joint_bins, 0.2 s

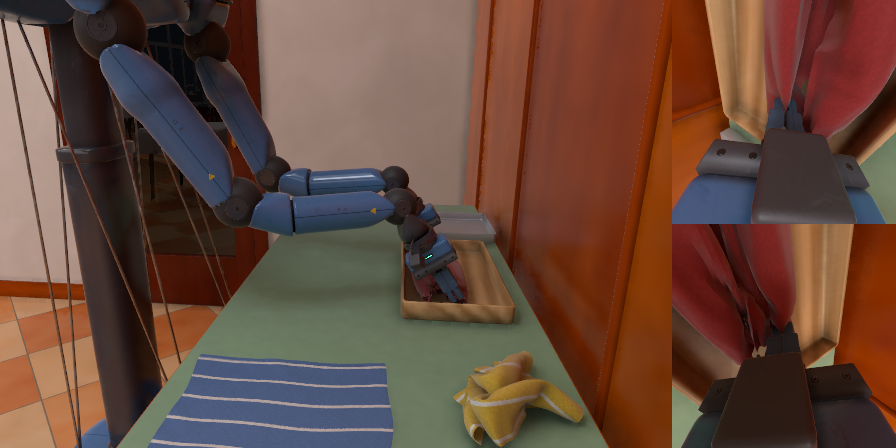R joints -16 26 67 -10 -60 -72, 693 -79 27, 55 0 -83, 83 0 55, 4. L joints -5 20 76 -3 -63 -85, 679 174 27, 54 0 -84, -84 1 -54, 6. Torso joints 644. Base. Camera 568 -1043 468, -12 95 -29, 99 13 -1

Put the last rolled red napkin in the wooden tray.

129 128 129 130 126 127 47 128 128 129 128 127 128 47 128 128 128 128
